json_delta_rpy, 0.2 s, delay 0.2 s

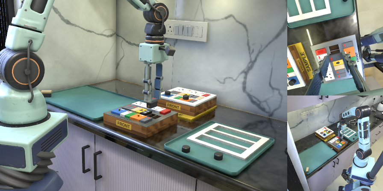R 311 -329 120, 0 0 -100, -89 45 0, 43. Base. Camera -719 -489 421, 94 18 -28, 19 -98 3

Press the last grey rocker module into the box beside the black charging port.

{"arm": {"position": {"x": 0.5, "y": 0.6, "z": -10.9}, "rotation": {"roll": 0.5, "pitch": 0.1, "yaw": 0.1}, "grip": 0.24}}
